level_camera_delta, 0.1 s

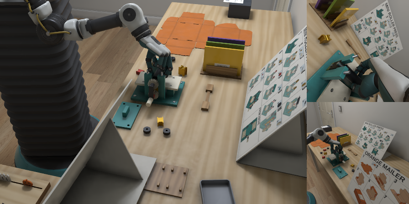R 7 634 980, -9 94 -32, 97 1 -26, 22, tips 16 28 124, 24 65 125, 6 65 125, -10 40 61, -21 40 55. Base. Camera 720, -1 61 79, 100 1 0

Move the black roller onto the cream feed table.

R501479501500500500485t502522492i498489497m499489496r500500498l500500499 B500500500
